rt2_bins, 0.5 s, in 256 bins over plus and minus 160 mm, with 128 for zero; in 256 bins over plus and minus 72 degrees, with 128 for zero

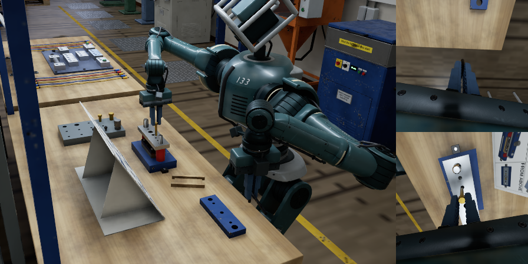R 307 -224 172, -1 0 -100, 100 2 -1, 13. L 287 400 239, -1 -1 -100, -99 16 0, 5. Base. Camera 789 1099 809, -40 -81 -43, -90 43 4

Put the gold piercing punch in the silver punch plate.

0 129 128 118 129 127 128 255 128 128 128 128 128 128 255 128 128 128
